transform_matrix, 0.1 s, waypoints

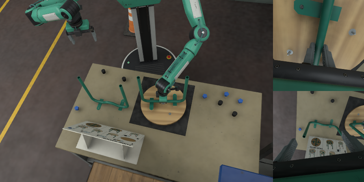R 462 -333 533, 0 0 -100, 0 100 0, 110. L 644 62 53, -1 -1 -100, 99 -14 0, 18. Base. Camera 1319 -6 1431, -49 -7 -87, 7 99 -12
right matrix: -1.000 0.000 -0.002 0.462 0.000 1.000 0.002 -0.333 0.002 0.002 -1.000 0.533; gripper: 0.110
left matrix: 0.138 0.990 -0.005 0.644 0.990 -0.138 -0.013 0.062 -0.014 -0.003 -1.000 0.053; gripper: 0.018
base: 0.000 0.000 0.000

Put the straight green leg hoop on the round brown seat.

right matrix: -1.000 0.000 -0.001 0.462 0.000 1.000 0.001 -0.333 0.001 0.001 -1.000 0.533
left gripper: 0.009
